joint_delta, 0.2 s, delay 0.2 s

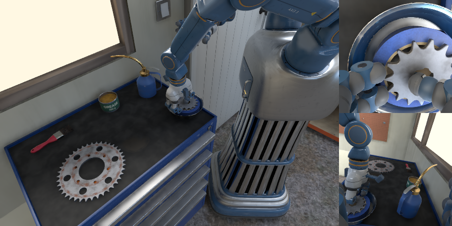R joints 4 45 -13 145 -57 -84 65, 413 -51 247, 69 72 -7, 72 -68 12, 115, tips 0 -72 116, 15 70 117, -15 70 117. L joints 14 54 11 102 134 -37 -104, 462 166 54, -8 -7 -99, -74 -66 10, 22, tips 0 25 108, 16 -19 110, -15 -19 110. Torso joints 401. Camera 453 798 618, 7 -72 -70, -100 -4 -5

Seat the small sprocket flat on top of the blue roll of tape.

L500501500499500500500511t500505500i500494500m500494500
